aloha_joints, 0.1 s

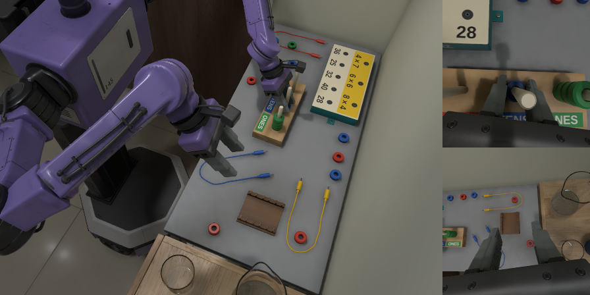R joints 114 59 97 116 53 106 17, 518 -202 355, 56 7 -83, 12 -99 0, 48. L joints 118 48 39 114 51 46 57, 554 217 55, 50 -8 -86, -17 -99 0, 31. Torso joints 721. Camera 629 -547 974, -19 49 -85, 93 38 1
[2.066, 0.837, 0.684, 1.985, 0.885, 0.805, 0.996, 0.33, 1.989, 1.026, 1.688, 2.018, 0.928, 1.848, 0.302, 0.51, 0.721]

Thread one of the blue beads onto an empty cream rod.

[2.058, 0.836, 0.685, 1.984, 0.874, 0.803, 1.007, 0.00, 1.988, 1.027, 1.688, 2.018, 0.928, 1.848, 0.302, 0.51, 0.721]
